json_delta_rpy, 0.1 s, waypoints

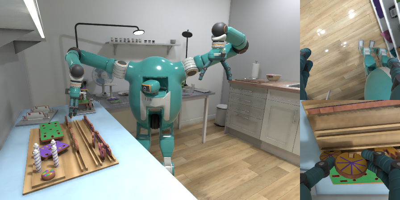R 314 -471 101, 8 -20 -98, 86 50 -4, 48, tips 0 -33 145, 12 27 146, -12 36 147. L 316 314 299, 0 0 -100, 0 -100 0, 126, tips 0 75 145, 12 -74 147, -12 -74 147. Base. Camera 1250 3 414, -97 -3 -25, -3 100 0

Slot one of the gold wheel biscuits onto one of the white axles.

{"right": {"position": {"x": -30.0, "y": -51.8, "z": 30.8}, "rotation": {"roll": 0.0, "pitch": -0.2, "yaw": -0.8}, "grip": 0.26, "thumb": {"thumb_x": 0.0, "thumb_y": 6.7, "thumb_z": -1.1}, "index": {"index_x": 0.0, "index_y": 0.2, "index_z": 0.1}, "middle": {"middle_x": 0.0, "middle_y": -10.0, "middle_z": -1.2}}, "left": {"position": {"x": 0.5, "y": -0.9, "z": -0.3}}}
